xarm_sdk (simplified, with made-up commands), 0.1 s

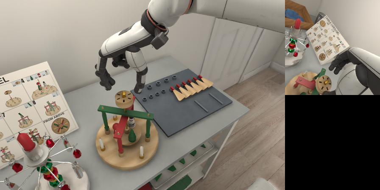R 567 237 296, 0 0 -100, 77 64 0, 67, tips 21 22 177, 34 111 178, 9 110 178, -14 57 93, -30 55 84. Base. Camera 188 417 644, 61 -40 -68, -55 -84 1
arm.set_servo_cartesian([566.6, 236.6, 296.1, -179.9, 0.2, 129.7])
arm.set_gripper_position(417)
arm.move_thumb(20.8, 22.0, 176.8)
arm.move_index(34.1, 110.5, 178.2)
arm.move_middle(8.6, 109.8, 178.0)
arm.move_ring(-13.8, 57.1, 93.5)
arm.move_little(-29.9, 55.0, 84.4)
base.move(0.0, 0.0, 0.0)

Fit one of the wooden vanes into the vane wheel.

arm.set_servo_cartesian([566.6, 236.5, 296.1, -179.9, 0.2, 129.7])
arm.set_gripper_position(478)
arm.move_thumb(21.3, 1.4, 178.4)
arm.move_index(28.0, 131.4, 179.8)
arm.move_middle(7.6, 75.5, 149.4)
arm.move_ring(-13.8, 57.2, 93.7)
arm.move_little(-29.5, 55.0, 84.3)
